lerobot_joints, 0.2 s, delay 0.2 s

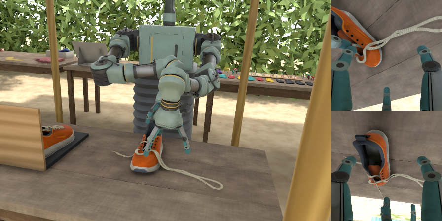R joints 73 4 -83 106 112 -134 86, 429 44 126, 20 -8 -98, 49 87 3, 142, tips 0 -82 146, 71 41 147, -70 40 147. L joints 68 0 -37 46 105 -148 -10, 602 74 126, -19 -8 -98, 15 98 -11, 142, tips 0 82 147, 70 -41 146, -71 -41 147. Torso joints 391. Base. Camera 1448 172 535, -94 -11 -32, -13 99 5
{"right_j1.pos": 72.6, "right_j2.pos": 4.3, "right_j3.pos": -83.4, "right_j4.pos": 105.7, "right_j5.pos": 112.5, "right_j6.pos": -133.7, "right_j7.pos": 85.7, "right_grip.pos": 100, "right_thumb_x.pos": 0.0, "right_thumb_y.pos": -82.2, "right_thumb_z.pos": 146.2, "right_index_x.pos": 70.8, "right_index_y.pos": 40.9, "right_index_z.pos": 146.9, "right_middle_x.pos": -70.4, "right_middle_y.pos": 40.4, "right_middle_z.pos": 147.0, "left_j1.pos": 67.7, "left_j2.pos": 0.3, "left_j3.pos": -37.1, "left_j4.pos": 45.8, "left_j5.pos": 105.0, "left_j6.pos": -147.5, "left_j7.pos": -10.2, "left_grip.pos": 100, "left_thumb_x.pos": 0.0, "left_thumb_y.pos": 82.4, "left_thumb_z.pos": 147.0, "left_index_x.pos": 70.0, "left_index_y.pos": -40.7, "left_index_z.pos": 146.5, "left_middle_x.pos": -71.4, "left_middle_y.pos": -40.9, "left_middle_z.pos": 146.6, "t1.pos": 391.4, "forward.pos": 0.0, "left.pos": 0.0, "turn_left.pos": 0.0}

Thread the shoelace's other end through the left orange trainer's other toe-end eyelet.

{"right_j1.pos": 72.8, "right_j2.pos": -2.3, "right_j3.pos": -81.4, "right_j4.pos": 99.7, "right_j5.pos": 112.3, "right_j6.pos": -134.7, "right_j7.pos": 84.9, "right_grip.pos": 100, "right_thumb_x.pos": 0.0, "right_thumb_y.pos": -82.2, "right_thumb_z.pos": 146.2, "right_index_x.pos": 70.8, "right_index_y.pos": 40.8, "right_index_z.pos": 147.0, "right_middle_x.pos": -80.9, "right_middle_y.pos": 48.4, "right_middle_z.pos": 140.5, "left_j1.pos": 70.0, "left_j2.pos": 10.1, "left_j3.pos": -49.0, "left_j4.pos": 53.3, "left_j5.pos": 118.9, "left_j6.pos": -146.2, "left_j7.pos": -6.2, "left_grip.pos": 100, "left_thumb_x.pos": 0.0, "left_thumb_y.pos": 82.6, "left_thumb_z.pos": 146.7, "left_index_x.pos": 83.9, "left_index_y.pos": -46.6, "left_index_z.pos": 139.9, "left_middle_x.pos": -72.1, "left_middle_y.pos": -40.3, "left_middle_z.pos": 146.6, "t1.pos": 391.1, "forward.pos": 0.0, "left.pos": 0.0, "turn_left.pos": 0.0}
